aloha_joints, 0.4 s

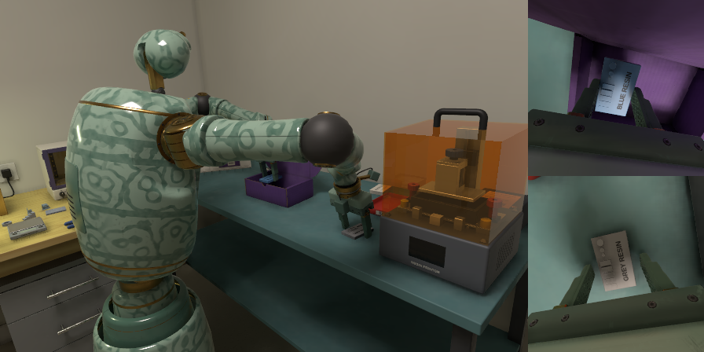R joints 120 71 -125 115 -125 68 -150, 508 -369 16, 26 0 -97, 0 -100 0, 68. L joints 114 22 -108 100 113 -89 113, 542 79 68, 15 4 -99, 15 -99 -1, 47. Torso joints 194. Base. Camera -166 -934 435, 53 80 -28, 82 -57 -7
[1.995, 0.387, -1.883, 1.740, 1.969, -1.547, 1.966, 0.43, 2.093, 1.242, -2.190, 1.999, -2.189, 1.186, -2.622, 0.62, 0.194, 0.000, 0.000, 0.000]

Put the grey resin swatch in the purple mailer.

[1.885, 0.371, -1.909, 1.685, 1.835, -1.475, 1.939, 0.37, 2.057, 1.250, -2.158, 2.000, -2.205, 1.183, -2.618, 0.37, 0.195, 0.000, 0.000, 0.000]
